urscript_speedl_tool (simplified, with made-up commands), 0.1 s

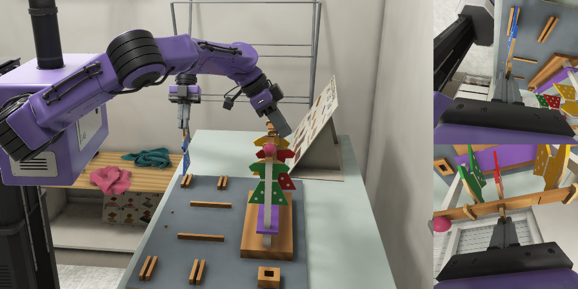R 164 432 1154, 54 84 -8, 13 0 99, 5. L -112 514 1439, -7 87 -49, 99 0 -14, 5. Base. Camera 740, -1 37 93, 100 1 0

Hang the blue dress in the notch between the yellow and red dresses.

right: speedl(in_tool([0.000, 0.000, 0.000, 0.00, 0.00, 0.00]), a=5)
right: rq_move(255)
left: speedl(in_tool([0.000, 0.000, 0.000, 0.00, 0.00, 0.00]), a=5)
left: rq_move(255)
set_base([0.000, 0.000, 0.00])
